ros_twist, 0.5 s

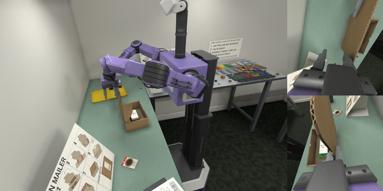R 458 -134 970, -9 76 -64, 99 12 0, 8. L 497 33 1082, 10 -11 -99, -99 -12 -9, 54. Base. Camera 450 881 1555, -15 -85 -51, -97 22 -7

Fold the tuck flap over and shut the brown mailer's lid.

right_twist: {linear: {x: 0.000, y: 0.000, z: 0.000}, angular: {x: 0.00, y: 0.00, z: 0.00}}
right_gripper: {position: 0.006}
left_twist: {linear: {x: -0.072, y: -0.052, z: 0.003}, angular: {x: 0.13, y: 0.01, z: 0.01}}
left_gripper: {position: 0.054}
cmd_vel: {linear: {x: 0.000, y: 0.000}, angular: {z: 0.000}}
